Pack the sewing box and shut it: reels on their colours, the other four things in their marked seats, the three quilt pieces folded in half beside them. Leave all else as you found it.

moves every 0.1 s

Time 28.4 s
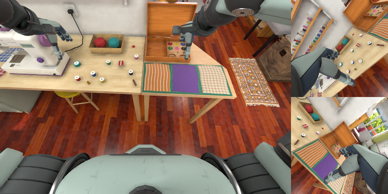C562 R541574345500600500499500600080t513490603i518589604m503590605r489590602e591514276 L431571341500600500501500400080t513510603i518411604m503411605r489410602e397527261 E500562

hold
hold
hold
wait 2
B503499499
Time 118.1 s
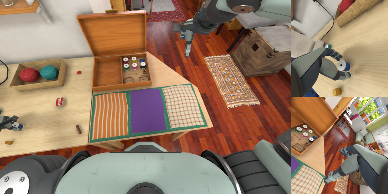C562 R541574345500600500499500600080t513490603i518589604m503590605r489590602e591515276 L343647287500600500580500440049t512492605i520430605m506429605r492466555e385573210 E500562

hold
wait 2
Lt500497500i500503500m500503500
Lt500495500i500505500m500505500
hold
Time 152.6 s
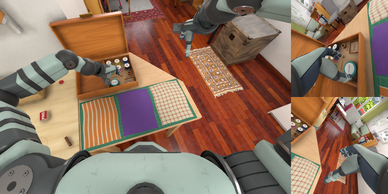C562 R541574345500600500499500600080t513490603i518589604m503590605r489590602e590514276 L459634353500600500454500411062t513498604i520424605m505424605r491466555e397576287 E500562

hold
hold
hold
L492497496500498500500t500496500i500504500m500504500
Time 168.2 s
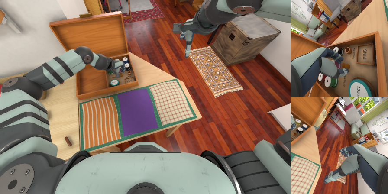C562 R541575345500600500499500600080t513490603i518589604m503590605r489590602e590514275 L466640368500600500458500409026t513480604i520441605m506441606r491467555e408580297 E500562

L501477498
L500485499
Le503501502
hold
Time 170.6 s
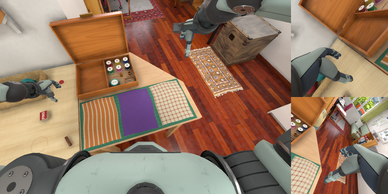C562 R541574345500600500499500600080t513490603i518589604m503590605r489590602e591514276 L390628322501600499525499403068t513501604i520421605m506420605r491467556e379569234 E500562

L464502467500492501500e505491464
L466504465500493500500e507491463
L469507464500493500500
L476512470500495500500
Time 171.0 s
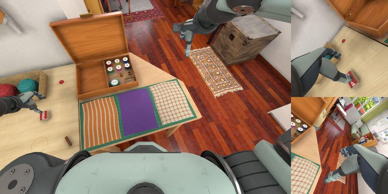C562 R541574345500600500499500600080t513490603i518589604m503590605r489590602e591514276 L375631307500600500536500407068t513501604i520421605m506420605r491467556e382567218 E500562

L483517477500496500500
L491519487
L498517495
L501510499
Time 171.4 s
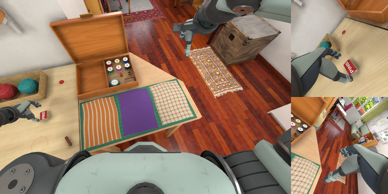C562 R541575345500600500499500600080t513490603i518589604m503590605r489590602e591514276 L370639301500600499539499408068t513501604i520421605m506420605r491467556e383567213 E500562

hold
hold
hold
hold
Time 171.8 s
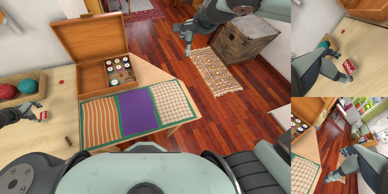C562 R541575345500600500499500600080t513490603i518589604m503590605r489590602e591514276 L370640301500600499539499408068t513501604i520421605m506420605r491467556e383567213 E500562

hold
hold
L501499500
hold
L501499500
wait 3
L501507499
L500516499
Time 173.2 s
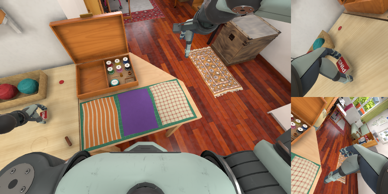C562 R541575345500600500499500600080t513490603i518589604m503590605r489590602e591514276 L370648302500600500540500408068t513501604i520421605m506420605r491467556e382568216 E500562

hold
hold
L501499499t500497500i500503500m500502500
Lt500494500i500506500m500505500
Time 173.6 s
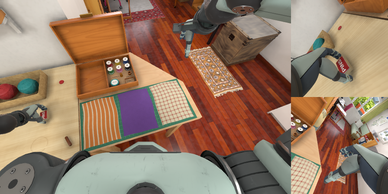C562 R541575345500600500499500600080t513490603i518589604m503590605r489590602e591514276 L370648302500600500540500408065t513500604i520422605m506421605r491467556e382568216 E500562

Lt500494500i500506500
Lt500494500i500506500m500505500
Lt500494500i500506500m500505500
Lt500494500i500506500m500505500
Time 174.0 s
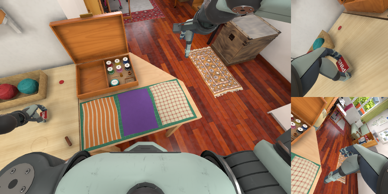C562 R541575345500600500499500600080t513490603i518589604m503590605r489590602e591514276 L370648301500600500540500408051t513492604i520430605m506428605r491467556e382568216 E500562

Lt500495500i500505500m500505500
Lt500500501i501500500m500505500
Lm500505500
Lt500498500i500501500m499500500
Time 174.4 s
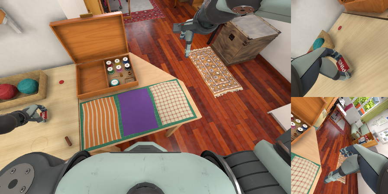C562 R541575345500600500499500600080t513490603i518589604m503590605r489590602e591514276 L370648302500600500540500408048t513493605i520431605m506432605r491467556e382568216 E500562

Lt500490499i499504500m500502500r500500499
Lt501483498i499507500m500505499r500500497
Lt501481497i499509499m500508498
hold
Li499511499m500509498r500500498
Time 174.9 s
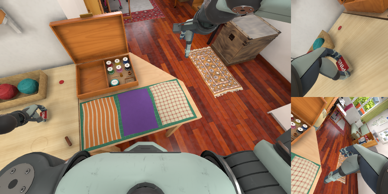C562 R541575345500600500499500600080t513490603i518589604m503590605r489590602e591514276 L370648301500600500540500408045t513489604i520432605m506432605r491466553e382568216 E500562

Lr500500498
Lr500500498
Lt501482497r500500498
hold
Lr500499498
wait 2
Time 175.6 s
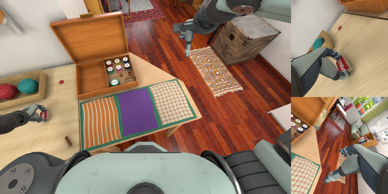C562 R541575345500600500499500600080t513490603i518589604m503590605r489590602e591514276 L370648302500600500540500408045t512490604i520432605m506432605r491466549e382568216 E500562

L501489500r500499498
L501478500
L503466500
L506460502500501500500
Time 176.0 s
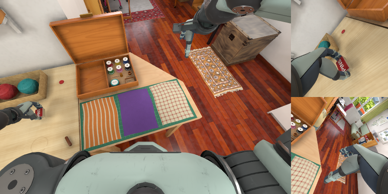C562 R541575345500600500499500600080t513490603i518589604m503590605r489590602e591514276 L371638302500600500540500408045t512490604i520432605m506432605r491465547e383567214 E500562

L512466506500505500500
L518477510500509500500
L525487515500513500500
L530493518500516500500
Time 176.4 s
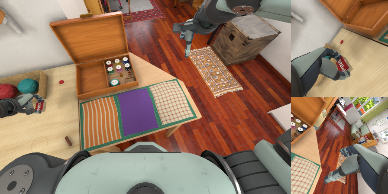C562 R541575345500600500499500600080t513490603i518589604m503590605r489590602e591514276 L379629307500600500525501403045t512490604i520432605m506432605r491465547e382567216 E500562

L534497519500517500500
L535498519500517499500
L535497519500517499500
L535497520500517500500
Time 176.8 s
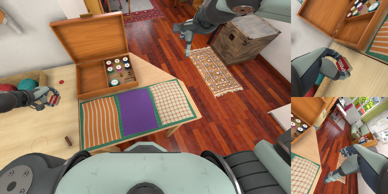C562 R541575345500600500499500600080t513490603i518589604m503590605r489590602e591514276 L394629316500600500500500400045t512490604i520432605m506432605r491465547e380568225 E500562

L535497520500517500500
L535497520500517500500
L535498519500517500500
L535498519500517500500
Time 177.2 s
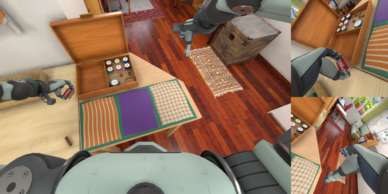C562 R541575345500600500499500600080t513490603i518589604m503590605r489590602e591514276 L409628325500600500474500403045t512490604i520432605m506432605r491465547e378570238 E500562

L535498518500517500500
L534497517501517500500
L534498517501517499500
L536499517500517499500
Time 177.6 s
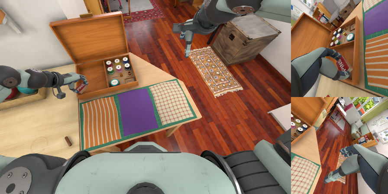C562 R541574345500600500499500600080t513490603i518589604m503590605r489590602e591514276 L423627334501600500450500413045t512490604i520432605m506432605r491465547e379571251 E500562

L540499518500517500500e511506541
L544498520500516500500e514507544
L547500519500516500500e518507546
L548499519501517500500
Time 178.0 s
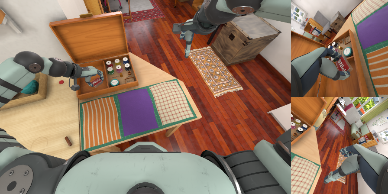C562 R541575345500600500499500600080t513490603i518589604m503590605r489590602e591514276 L442628342500600499430500429045t512490604i520432605m506432605r491465547e385574269 E500562

L548500518501517500500
L547500517501517500500
L547500517500517500500
L547500517500517500500
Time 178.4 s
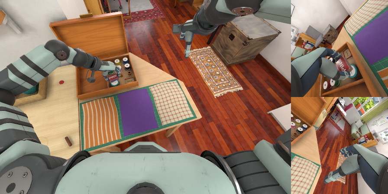C562 R541575345500600500499500600080t513490603i518589604m503590605r489590602e591514276 L462628351500600499414500449045t512490604i520432605m506432605r491465547e396574287 E500562

L545500516501517500500
L542501515501516500500e538501533
L533506512500512500500
L522513507500507500500
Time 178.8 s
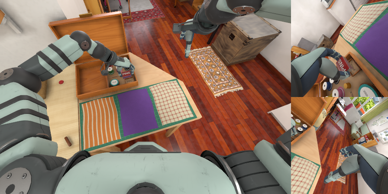C562 R541574345500600500499500600080t513490603i518589604m503590605r489590602e590514275 L478630357500600499405500468045t512490604i520432605m506432605r491465547e411574300 E500562

L510516503
R499499498 L502516499
L500509499
L500503499
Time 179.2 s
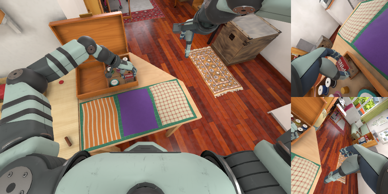C562 R541574345500600500499500600080t513490603i518589604m503590605r489590602e591514275 L480635357500600500405500469045t512490604i520432605m506432605r491465547e414576302 E500562

L500500499
hold
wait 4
L500499498
hold
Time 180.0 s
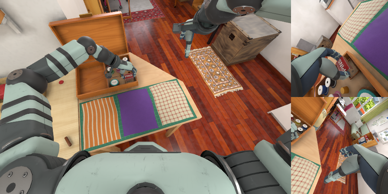C562 R541574345500600500499500600080t513490603i518589604m503590605r489590602e590514275 L480636357500600500405500469045t512490604i520432605m506432605r491465547e414576302 E500562

hold
hold
L500501499
L499503499
L500506499
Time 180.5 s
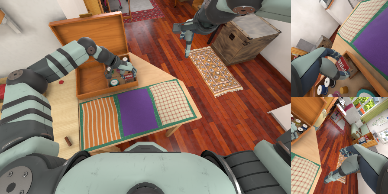C562 R541574345500600500499500600080t513490603i518589604m503590605r489590602e590514275 L480637357500600500405500469045t512490604i520432605m506432605r491465547e414577302 E500562

L500508499
L500508499
L500507499
L500506499
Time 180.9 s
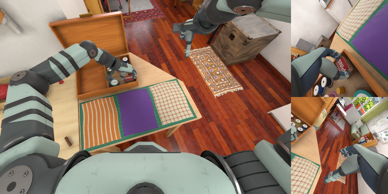C562 R541574345500600500499500600080t513490603i518589604m503590605r489590602e590514275 L480640357500600500405500469045t512490604i520432605m506432605r491465547e414578302 E500562

L500504499
L500504499
L500505499
L500505499
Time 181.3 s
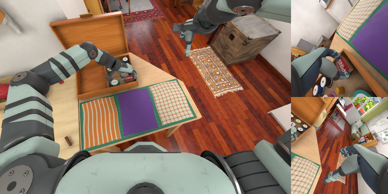C562 R541574345500600500499500600080t513490603i518589604m503590605r489590602e590514276 L480641358501600501405501469045t512490604i520433605m506433604r491465547e414579302 E500562

L501506499t502481497i500509498m499507499r500499500
hold
L500506498
hold
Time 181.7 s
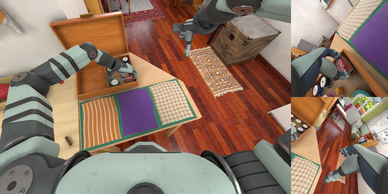C562 R541574345500600500499500600080t513490603i518589604m503590605r489590602e590514276 L480641358502600501405502469045t513491604i521433605m506433604r491464547e414579302 E500562

L501506499
L501506499
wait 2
L501502499
L500500499
L501499499499500500500
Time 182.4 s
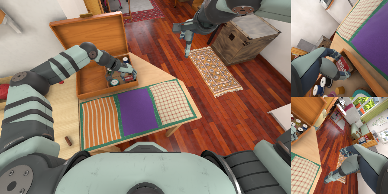C562 R541574345500600500499500600080t513490603i518589604m503590605r489590602e590514276 L480641358501600500405501469045t513491604i521433605m506433604r491464547e414579302 E500562

L501500498501500498500
L500500498501500496500
L500500499501500496500
hold
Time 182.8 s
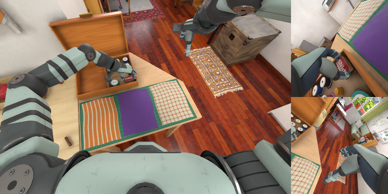C562 R541574345500600500499500600080t513490603i518589604m503590605r489590602e590514275 L480641357506600502405506469045t513491604i521433605m505433605r491464547e412580300 E500562

hold
hold
L501500499
hold
L501500499501500498500
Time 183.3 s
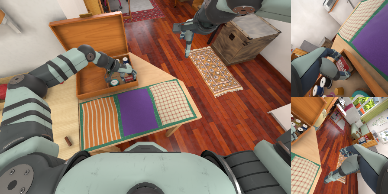C562 R541574345500600500499500600080t513490603i518589604m503590605r489590602e590514275 L480641357507600502405507469045t513491604i521433605m505433605r491464547e412580300 E500562

L501501499501500496500t500481497
L500501499501500496500
L500501499501500496500
L500501499501500495500
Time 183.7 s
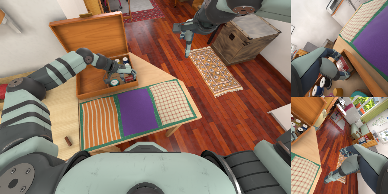C562 R541574345500600500499500600080t513490603i518589604m503590605r489590602e590514275 L480642358513599504406513469045t512490604i521433605m505433605r491464547e410582298 E500562

L500501499502500496500
L500501499501500498500
hold
hold
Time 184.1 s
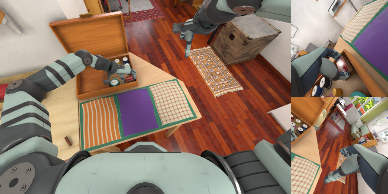C562 R541574345500600500499500600080t513490603i518589604m503590605r489590602e590514276 L480642358516599505406517469045t512490604i521433605m505432605r491464547e408583297 E500562

L500501499
L499501500
hold
L499502499
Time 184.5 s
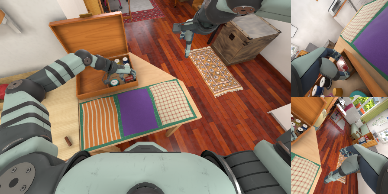C562 R541574345500600500499500600080t513490603i518589604m503590605r489590602e590514276 L479642358516599505406517469045t512490604i521433605m505432605r491464547e408583297 E500562

L499503499
Le502506500
L500503499
L500503499500500500500
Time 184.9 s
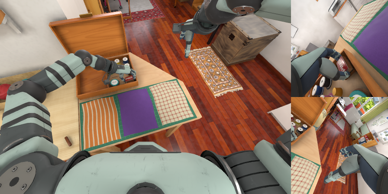C562 R541574345500600500499500600080t513490603i518589604m503590605r489590602e590514276 L479642358517598505406517469045t512490604i521432605m505432605r491464547e409585297 E500562

hold
hold
L499502500
Lt502482498i499509500
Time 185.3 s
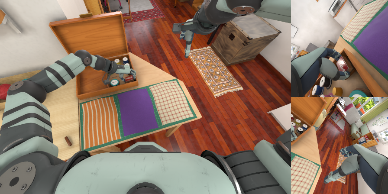C562 R541574345500600500499500600080t513490603i518589604m503590605r489590602e590514276 L479643358517598505406517469045t512490604i521432605m505432605r491464547e408585297 E500562

hold
L500500500
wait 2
Lt498511500i500500501m500500501
Lt498512499i500500501m500500501
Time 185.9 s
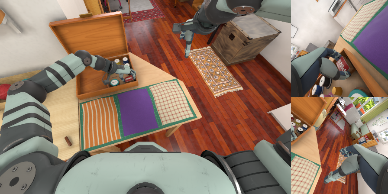C562 R541574345500600500499500600080t513490603i518589604m503590605r489590602e590514276 L479643358517598505406518470046t513491605i521432606m506432605r491464547e409585297 E500562

Lt498513499i500500499m500500499
Lt499509498i500500499m500500499
Lt500503500
Lt500499500
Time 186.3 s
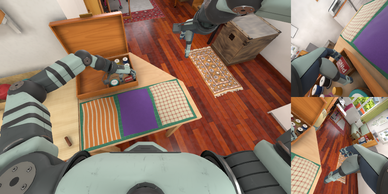C562 R541574345500600500499500600080t513490603i518589604m503590605r489590602e590514276 L479643358517598505406518470059t511504603i521432605m506433605r491464547e409585297 E500562

hold
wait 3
L501499499
L502497500
L503495500
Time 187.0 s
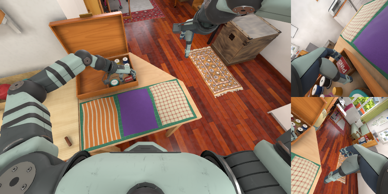C562 R541574345500600500499500600080t513490603i518589604m503590605r489590602e590514276 L479642358517598505406517469057t511502604i521432605m506433605r491464547e409585297 E500562

L503493500
L503492499t500499500
L502490499
L501488499t500498500
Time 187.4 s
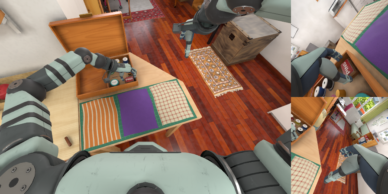C562 R541574345500600500499500600080t513490603i518589604m503590605r489590602e590514275 L480639358517598505406517469056t511501604i521432605m506433605r491464547e409583298 E500562

L500486499
L500486499
L500486499
L501491499
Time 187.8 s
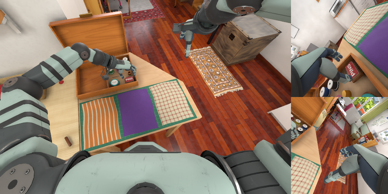C562 R541574345500600500499500600080t513490603i518589604m503590605r489590602e590514275 L480634359517598505406517469055t511500604i521432605m506433605r491464547e408580298 E500562

hold
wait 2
Lt500500501i500499501
Lt500503500i498494501m499508497
Lt501506500i496487500m498524483r500501503
